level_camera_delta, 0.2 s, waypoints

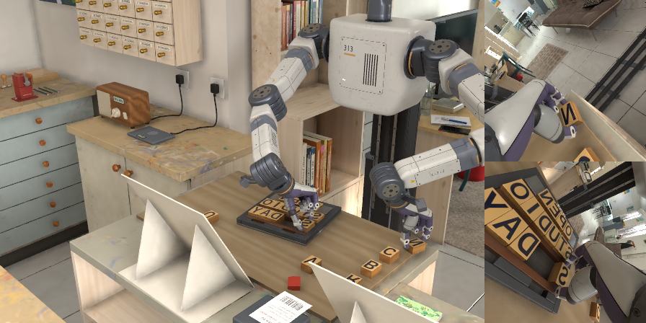R 162 777 1379, 31 93 -20, 56 -1 83, 25, tips 15 19 124, 15 74 125, 6 45 62, -10 42 56, -22 42 51. L 442 788 1287, 0 100 0, -88 0 -47, 27, tips 15 -17 124, 15 -75 125, 6 -44 74, -10 -40 66, -21 -39 59. Base. Camera 825, -1 39 92, 100 2 0

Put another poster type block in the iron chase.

R499500499500500500501t500498500i500502500m500500500r500500500l501500500 L500499500500500500485t500493499i501507500m500500499r500500499l499500500 B500500500
